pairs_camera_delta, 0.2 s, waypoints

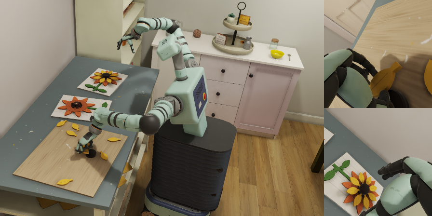R -220 -353 2051, -10 83 56, -94 -26 23, 81, tips 13 -10 103, 18 89 104, 3 90 105. L -380 215 1658, -11 83 55, 67 -35 66, 17, tips 14 -18 91, 14 -59 91, 5 -37 55. Base. Camera 1173, 10 -82 -56

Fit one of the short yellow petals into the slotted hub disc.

R: position x=+0 y=+0 z=+0 thumb thumb_x=+0 thumb_y=+0 thumb_z=+0 | L: position x=-19 y=-29 z=+39 rotation rx=-0.6 ry=+6.1 rz=+4.3 grip=-15 thumb thumb_x=+0 thumb_y=-2 thumb_z=-1 index index_x=+1 index_y=+5 index_z=-1 middle middle_x=+0 middle_y=+0 middle_z=+0 | base forward=+0 left=+0 turn_left=+0.0
